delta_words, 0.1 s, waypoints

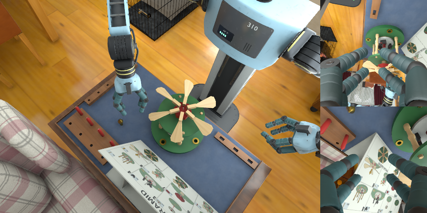R -81 672 320, 8 90 -44, 98 2 21, 43, tips 19 -30 131, 19 30 132, -19 30 131, -19 -30 131. L 356 618 211, -49 78 38, -56 5 -83, 17, tips 18 16 131, 19 -16 131, -19 -15 131, -19 16 131. Base. Camera 884, 2 90 44, 100 -3 0

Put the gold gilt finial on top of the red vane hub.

R left 43 down 71 away 9 tipaway 1 ccw 11 open 1t500500500i500500500m500500500r500500501 L right 0 close 1t500500500i500500500m500500500r500500500 B500500500
